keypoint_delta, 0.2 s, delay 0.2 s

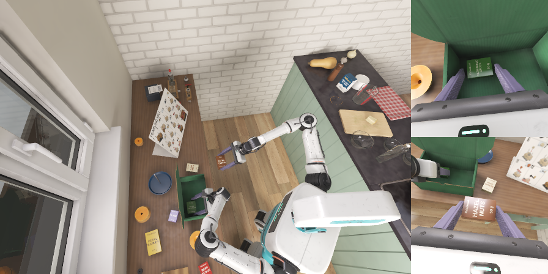R 105 1143 475, -65 76 -11, -16 0 99, 84. L -64 1267 229, -64 76 -10, -16 -1 99, 82. Base. Camera 1306, 0 87 50, 100 0 0

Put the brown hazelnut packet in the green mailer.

R432515441500500504501500495 L522407501502502501499500501
